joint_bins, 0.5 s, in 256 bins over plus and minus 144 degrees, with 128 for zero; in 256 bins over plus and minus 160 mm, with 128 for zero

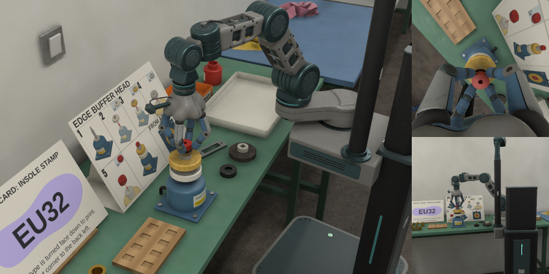R joints -42 -34 27 72 0 81 146, 291 537 212, 0 0 -100, 34 -94 0, 36, tips 0 -28 156, 29 0 158, 0 27 157, -26 0 157. Torso joints 573. Base. Camera -439 1491 1030, 47 -68 -55, -82 -57 0

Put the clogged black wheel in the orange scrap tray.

128 128 126 126 128 133 124 91 128 120 129 134 128 128 128 136 128 119 128 129 128 128 128 128
